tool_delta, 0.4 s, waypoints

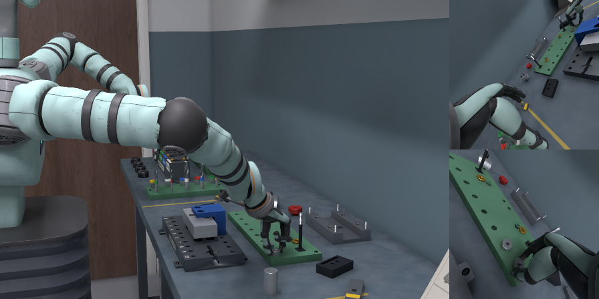R 113 469 1160, 0 100 0, 86 0 51, 8, tips 13 24 104, 13 53 105, 5 36 59. L -159 345 1578, 1 100 0, -100 1 -1, 79, tips 13 6 104, 20 -85 105, 6 -86 105. Base. Camera 500, 0 20 98, 100 1 0

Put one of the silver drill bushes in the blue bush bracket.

R500499458500500500492t501512497i502487496m500500496 L500500500500500500501t500500500i500499500m500501500
